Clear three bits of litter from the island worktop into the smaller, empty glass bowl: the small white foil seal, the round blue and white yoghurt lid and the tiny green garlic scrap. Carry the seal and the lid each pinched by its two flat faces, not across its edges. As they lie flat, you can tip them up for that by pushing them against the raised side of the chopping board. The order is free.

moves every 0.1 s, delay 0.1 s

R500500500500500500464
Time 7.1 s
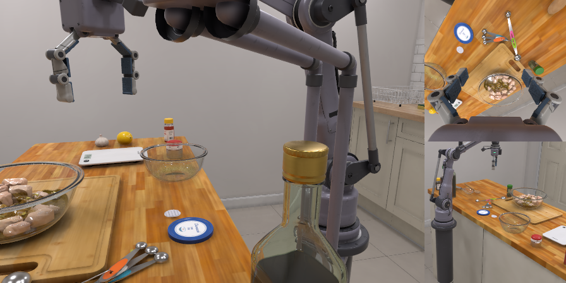C515 R457513375500600500446500416106

R505505508500496500500
R513512520500490500500
R521520533500485500500
R527526542500480500500
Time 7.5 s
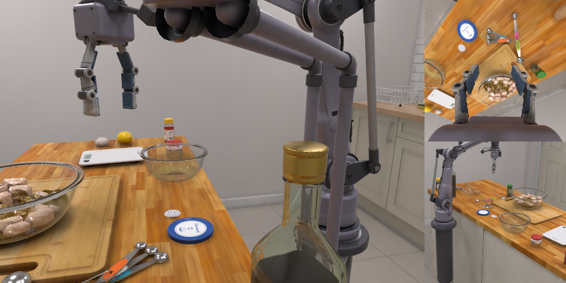C515 R463518383500600500458500409070

R529530547500477500500
R530533547500477500500
R529537546501478500500
R528540544501479500500
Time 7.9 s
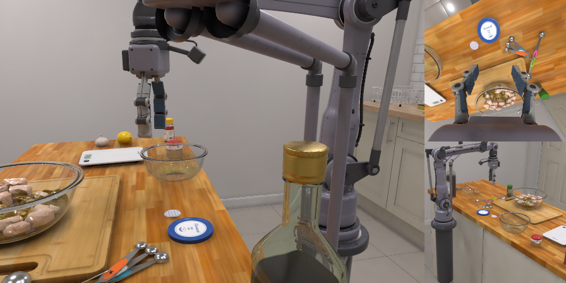C515 R476533404500600499491499400070

R525544540501481500500
R522549536501483500500
R517552528501486500500
R511553518501491499500
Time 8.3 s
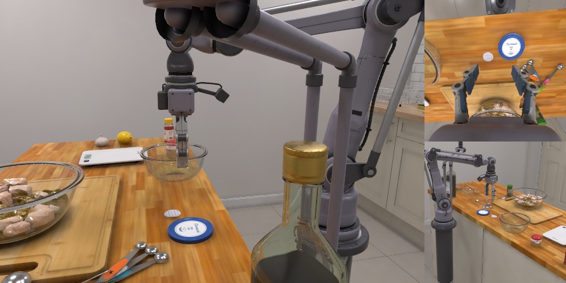C515 R486554419499600499517499401070

R505548509501495499500
R501540504
R500530501
R500520500
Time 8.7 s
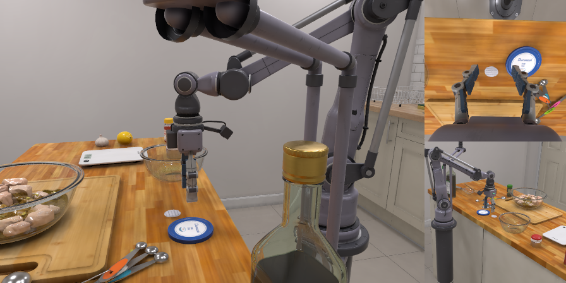C515 R487573422500600500522500402070

R500511499
hold
hold
hold
R500500500
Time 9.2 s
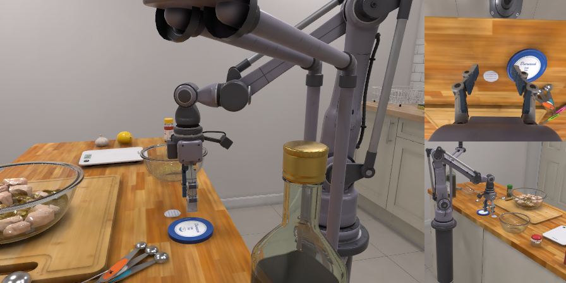C515 R487576422500600500521500402070

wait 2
R500500500500500500460
R500502500500500500460
R500504500500500500460
R500505499500499500465
R500504499
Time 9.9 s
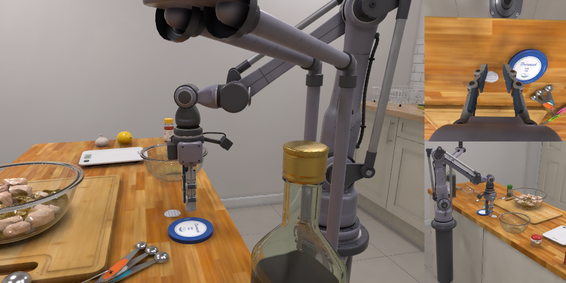C515 R487577422500600500522500402023

R499504499
R499505500
R500505500
R501504500500499500500
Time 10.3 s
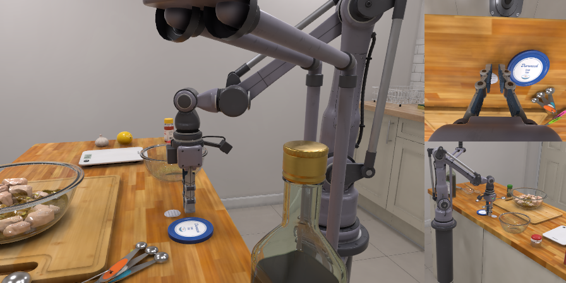C515 R487579421500600500522500403013

R500504499
R500504499
R500503500
R500503500
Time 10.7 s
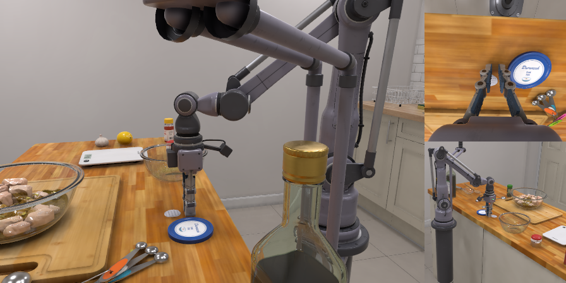C515 R487581421500600500523500403013

R500503500
R500502500
R500500500
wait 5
R497500499
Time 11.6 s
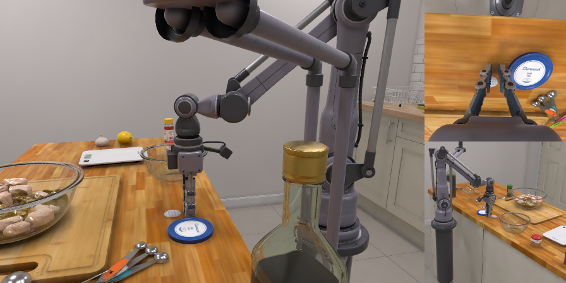C515 R487581421500600500523500403013

R493501498
R486501497
R480501496
R478501495
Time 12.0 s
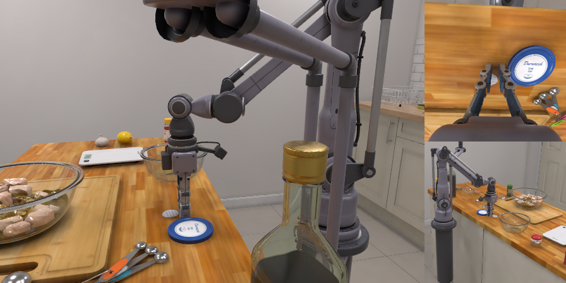C515 R482581420500600500523500403013

R479501494
R478501494
R478501495
R479501495
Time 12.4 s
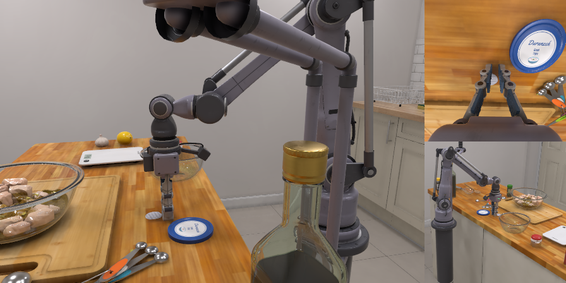C515 R473581417501600500523500403013

R479501495
R478501495
R479501495
R484501496
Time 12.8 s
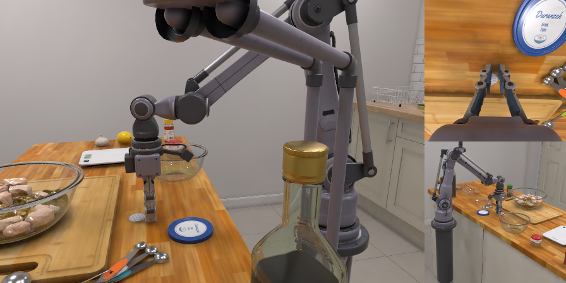C515 R463581415501600500523500403013

R489501498
hold
hold
R501501500
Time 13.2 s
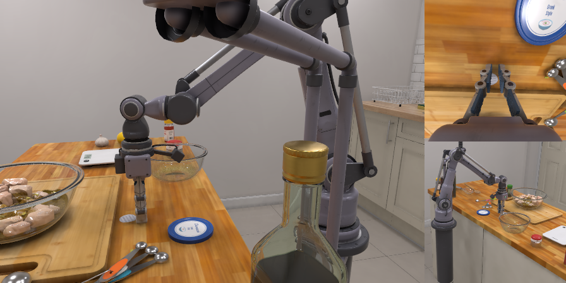C515 R461581415500600500523500403013

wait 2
R501500494499501500523
R502500489
R499500492500501500500
R495501497
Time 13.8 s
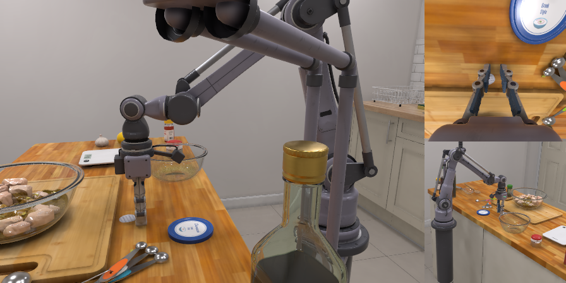C515 R461581412500600500522499402036

R493500498
R494500498
R496500499
R497500499
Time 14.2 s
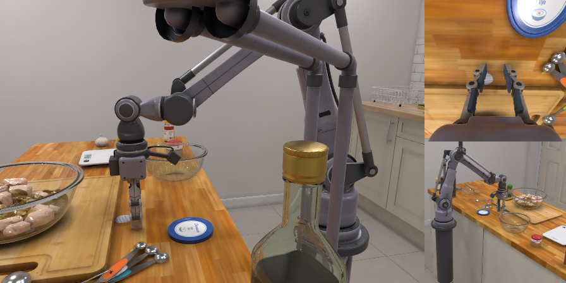C515 R458581411500600500522500402036

R497499500
R499498500
R500496501
R499494501
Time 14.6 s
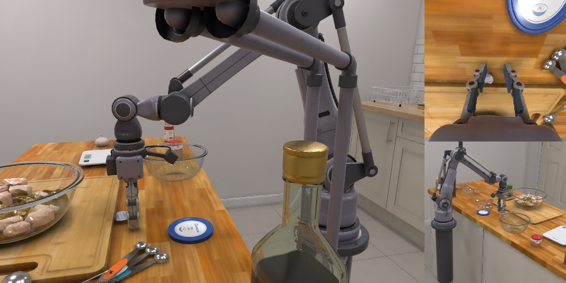C515 R457581411500600500522500402036

R498493502
R497492503500502500500
R494492503500510500500
R492492503500520500500
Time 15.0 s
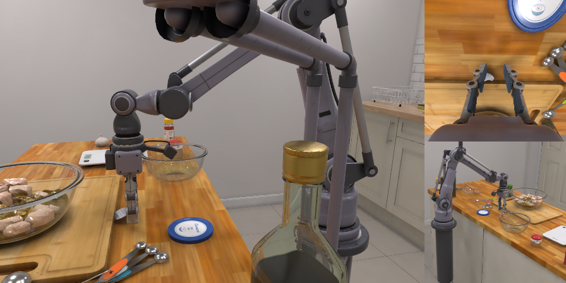C515 R456577412500600500519500402036

R489493502500532500500
R487495501500541500500
R487497502500545500500
R488499503500547500500
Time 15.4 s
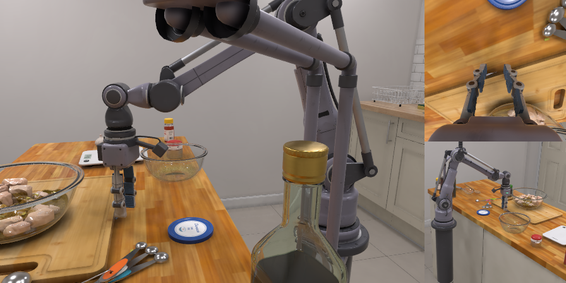C515 R451575413500600500467500406036

R489500504500548500500
R490500504500547500500
R492500505499542500500
R495500505499535500500
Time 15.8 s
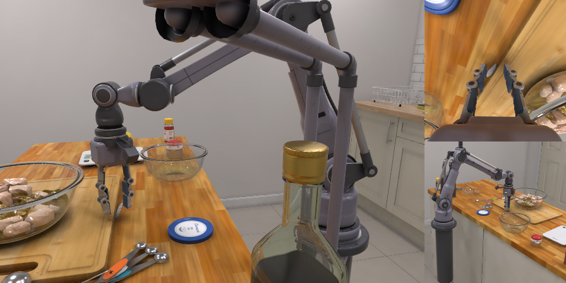C515 R446575414500600500413500450036

R497500503500523500500
R498500501500512500500
hold
R500500500500501501500
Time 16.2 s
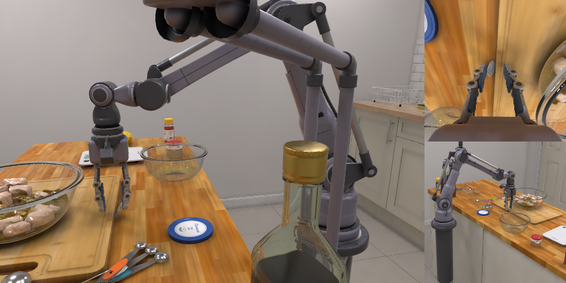C515 R445574416500600499402500478036

hold
hold
R500500500500500500464
hold
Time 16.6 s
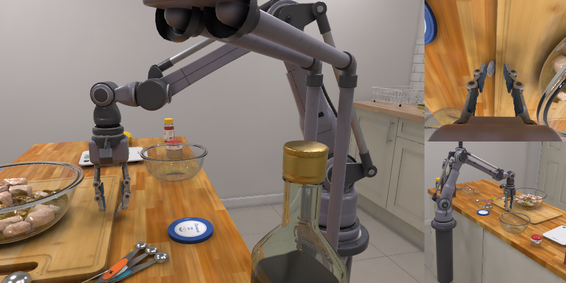C515 R445574416499600499402499479036

hold
hold
hold
hold
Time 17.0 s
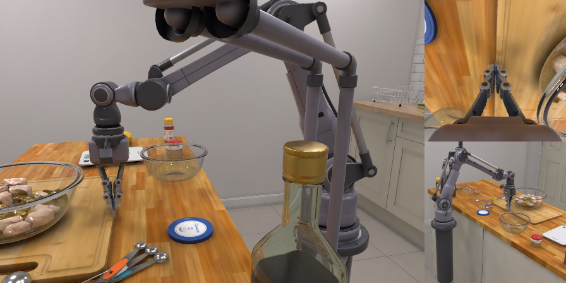C515 R445574416499600499402499479001

hold
hold
R501484502501499499500
R502467506501498499500
R505456514501496498500
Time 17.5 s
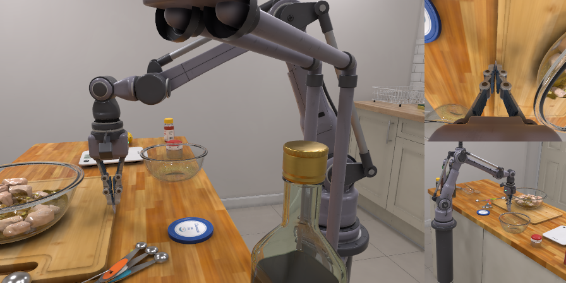C515 R446567417500600500403500477001

R509452524502494496500
R514462538502493495500
R518476550503491494500
R521487556504490493500
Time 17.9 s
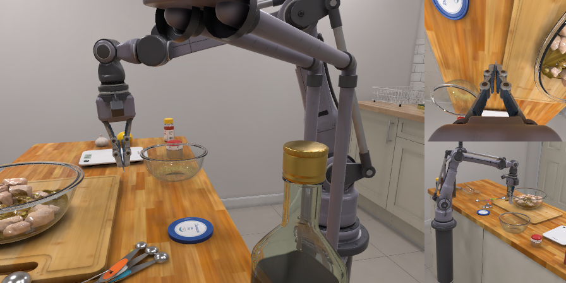C515 R451551432507600503406508467001

R521494557504490493500
R521499558504490493500
R521503558504490493500
R520510557504490493500
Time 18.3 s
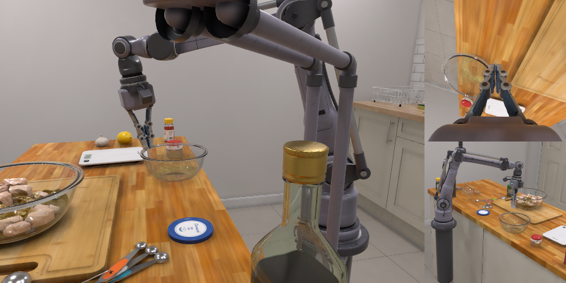C515 R460550458516598510413519454001

R519517555503491494500
R517527546503492494500
R513536535503493495500
R507538521502495497500
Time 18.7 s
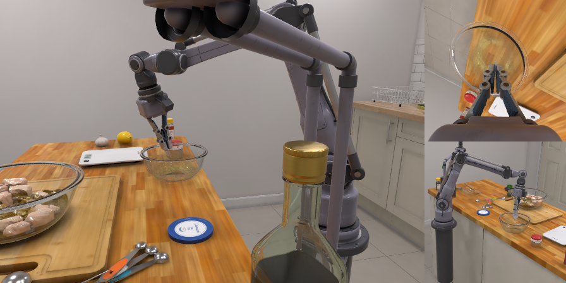C515 R468561478523596516422528444001

R503534510501497498500
R501525504501498499500
R501517502
R500509501
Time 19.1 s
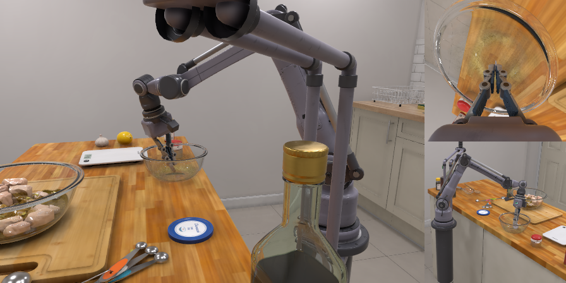C515 R469573481524595518424530442001

hold
hold
hold
R500500500500500500530
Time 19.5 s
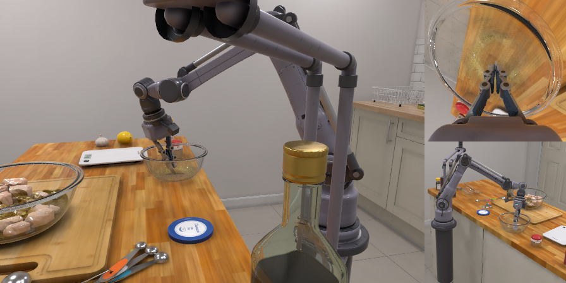C515 R469574481524595518424530442001

hold
hold
hold
hold
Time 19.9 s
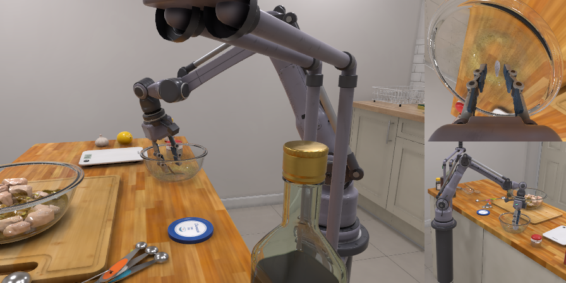C515 R469574481524595518424530442036

hold
R500492498
R500476495500499500500
R499462485499497501500
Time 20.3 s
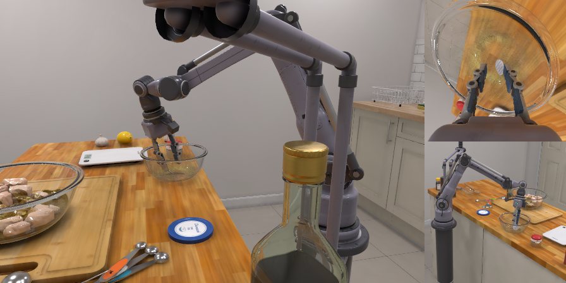C515 R469569480524595518425530441036

R498455471497495502500
R497460457496493503500
R497473445496492504500
R496484437496491504500
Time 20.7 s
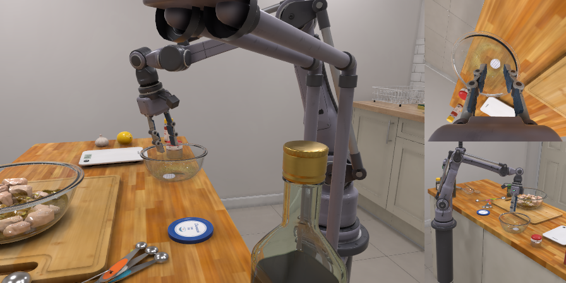C515 R468552462518597516430524433036

R496492434495491504500
R496496433495491504500
R496498433495492503500
R496501433495492503500
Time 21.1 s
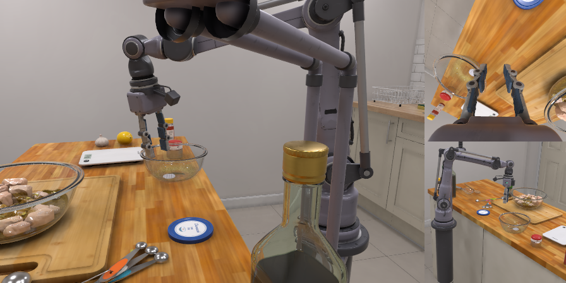C515 R466550433511599511438516423036

R496503433495491504500
R496508433494491504500
R495514435494492504500
R496522441495492503500
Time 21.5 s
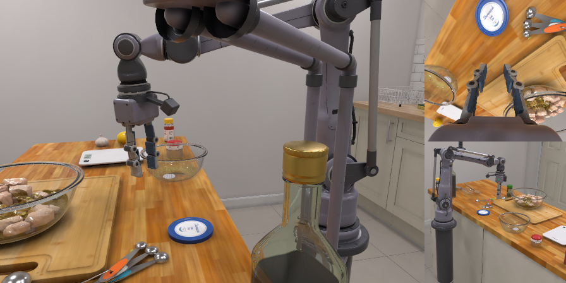C515 R464553404504600505448507415036

R496531449496493503500
R497536464496495502500
R499536479497496502500
R499530490
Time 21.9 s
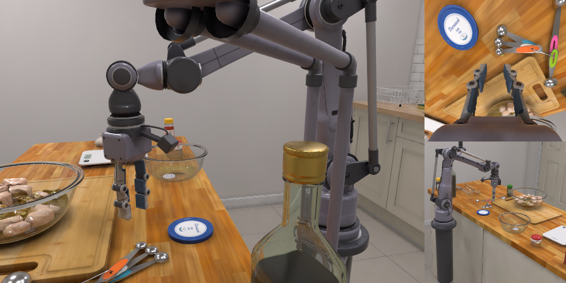C515 R463568388500600501456501410036

R499521495499499500500
R500512497499499500500
R500505499
hold
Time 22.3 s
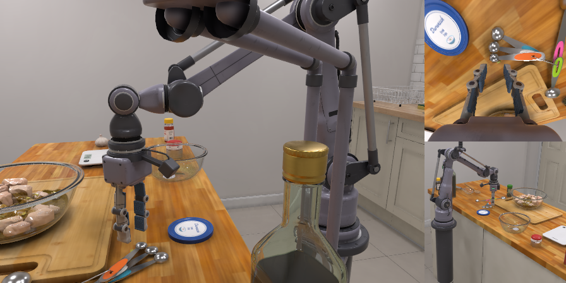C515 R463574386500600500457500410036

hold
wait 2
R500501500500501500500
R500503501500503500500
R500504501500503500500
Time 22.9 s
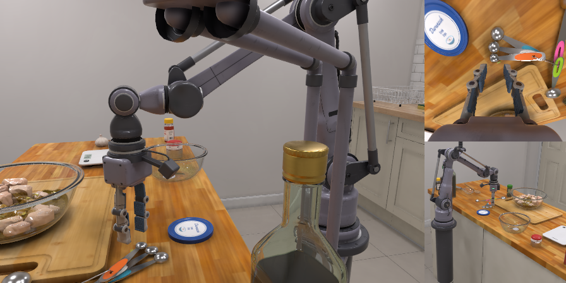C515 R463575386500600500455500411036

R500505501
R500505500
R500505500
R500505500
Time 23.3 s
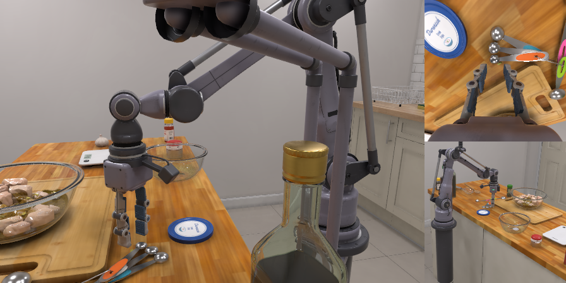C515 R463577387500600500454500411036

R499505500
R500505500
R500505500
R500505500
